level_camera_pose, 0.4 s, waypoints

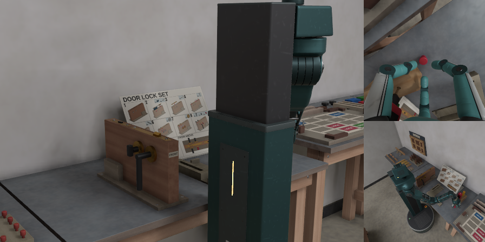R 383 509 1861, 0 100 0, -38 0 -93, 37, tips 0 -27 152, 23 13 152, -23 13 152. Base. Camera 592, 0 23 97, 100 0 0
R596627715500600500462500407037t500500500i500500500m500500500 B500500500

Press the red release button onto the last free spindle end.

R596630715500600500462500407037t500501500m500500499
